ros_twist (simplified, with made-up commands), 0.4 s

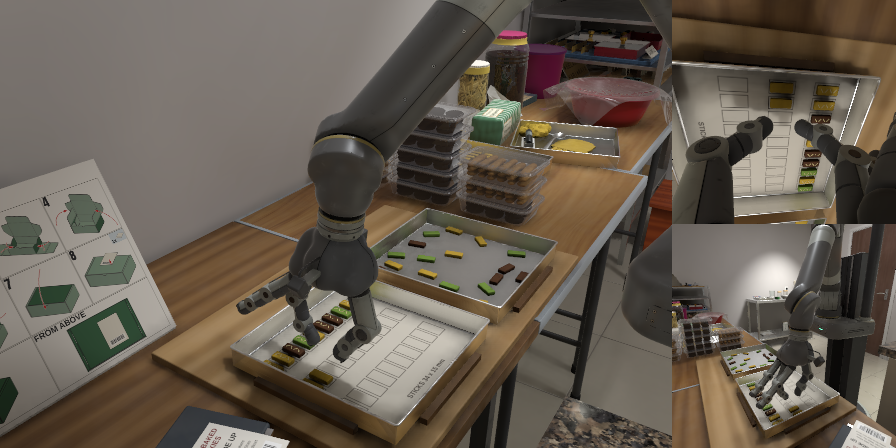R 465 370 78, 12 3 -99, 98 18 12, 26, tips 0 -26 176, 30 125 157, 0 23 178, -30 119 162. Camera -60 897 608, 63 -65 -43, -72 -69 -1

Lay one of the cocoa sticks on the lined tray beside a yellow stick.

twist: {linear: {x: -0.016, y: -0.254, z: 0.050}, angular: {x: -0.03, y: 0.07, z: 0.69}}
gripper: {position: 0.027}
thumb: {thumb_x: 0.000, thumb_y: 0.000, thumb_z: 0.000}
index: {index_x: 0.000, index_y: 0.000, index_z: 0.000}
middle: {middle_x: 0.000, middle_y: 0.000, middle_z: 0.000}
ring: {ring_x: 0.000, ring_y: 0.003, ring_z: -0.003}
